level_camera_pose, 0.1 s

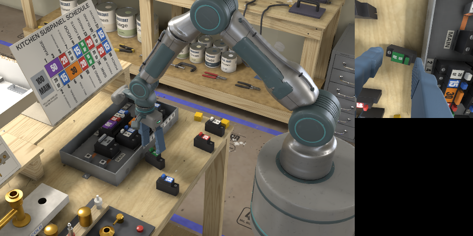R -109 1114 1277, -1 100 1, -75 -1 66, 57. Base. Camera 2065, 0 62 79, 100 0 0
R473778569499600501425499566057 B500500500

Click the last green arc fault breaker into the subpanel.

R473780569499600501425499566057
